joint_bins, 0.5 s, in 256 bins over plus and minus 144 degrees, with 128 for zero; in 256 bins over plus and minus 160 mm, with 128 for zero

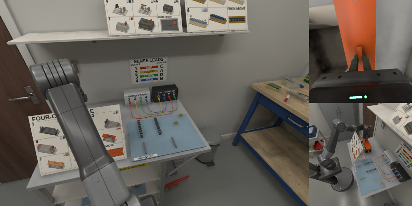R joints -16 54 52 0 74 -64, 708 120 155, 0 0 -100, 99 -16 0, 13. Torso joints 523. Base. Camera -85 -31 711, 75 -30 -58, -37 -93 0

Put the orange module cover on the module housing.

128 128 128 128 128 128 1 128 128 128 128
